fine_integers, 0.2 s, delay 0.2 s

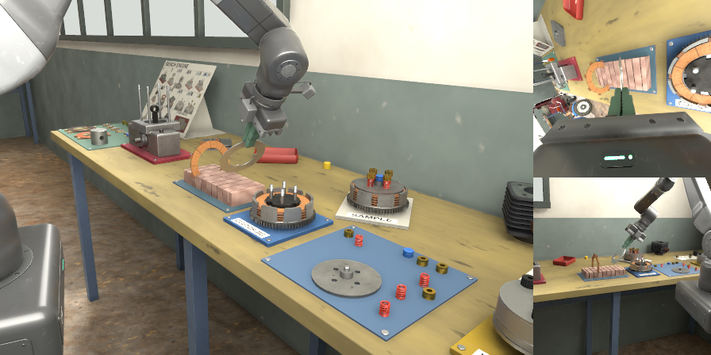R 552 280 151, -6 60 -80, 12 -79 -60, 1. Base. Camera 215 -562 360, 39 87 -31, 91 -41 2
55206,28035,15058,-24863,-1752,175,121,0,0,0

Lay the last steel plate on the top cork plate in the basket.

56502,21528,13451,-21905,-922,136,27,-6,-3,0
